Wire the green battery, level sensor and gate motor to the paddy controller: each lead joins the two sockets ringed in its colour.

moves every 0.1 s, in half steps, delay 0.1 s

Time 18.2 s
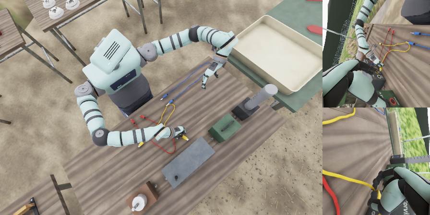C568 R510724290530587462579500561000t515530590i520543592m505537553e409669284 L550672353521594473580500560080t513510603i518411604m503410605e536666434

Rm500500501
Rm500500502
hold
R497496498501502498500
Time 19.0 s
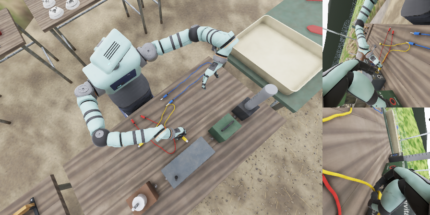C568 R510724289530588464581496558000t514530591i516544592m505537555e408670283 L550672353521594473580500560080t513510603i518411604m503410605e536666434

R497496483510512492500
R496496485512512494500
R496496488510510492500
R497496490506508495500
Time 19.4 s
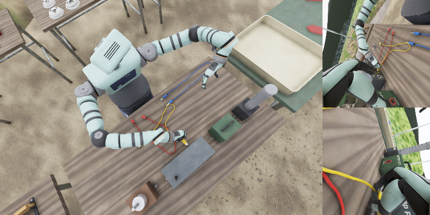C568 R511724285531590469586488550000t514530591i516544592m505537555e407671282 L550672353521594473580500560080t513510603i518411604m503410605e536666434

R496496495505506496500
R497496498
hold
hold
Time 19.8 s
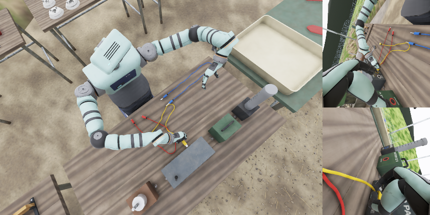C568 R511724284532590470587484547000t514530591i516544592m505537555e405671282 L550672353521594473580500560080t513510603i518411604m503410605e536666434

R497496500500498503500
hold
R500496497500498503500
R503496495
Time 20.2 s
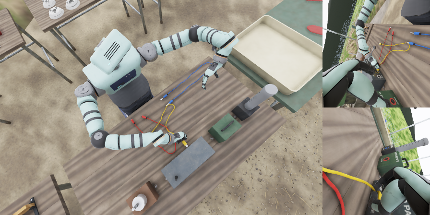C568 R511724283531591471587486547000t514530591i516544592m505537555e406672282 L550672353521594473580500560080t513510603i518411604m503410605e536666434

R503496495
R502496494
hold
hold
